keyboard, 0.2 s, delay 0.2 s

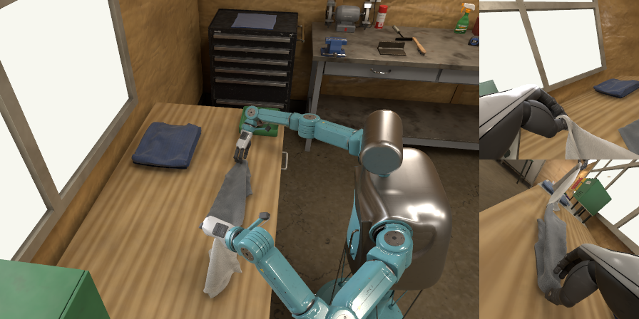R 21 1128 1363, -6 100 -8, -52 -10 -85, 32, tips 15 23 125, 21 70 125, 4 70 125. L -69 851 700, -12 82 56, 92 31 -25, 0, tips 17 -41 124, 22 -54 125, 5 -52 123. Base. Camera 1979, 0 64 77, 100 -1 0

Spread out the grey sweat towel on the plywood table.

R> a1 r7 s2 z7 thumb 0 -3 0 index 0 1 0 middle 0 1 0
